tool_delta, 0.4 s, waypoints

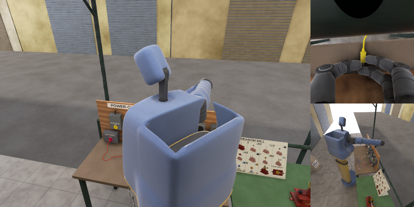R 62 1186 1471, -2 100 -8, 94 -1 -35, 0, tips 0 -13 158, 15 16 161, -15 -1 158. Base. Camera 1197, -1 46 89, 100 1 0

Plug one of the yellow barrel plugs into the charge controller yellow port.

R497499507500499502501t500507496i500493497m500497498 B500500500
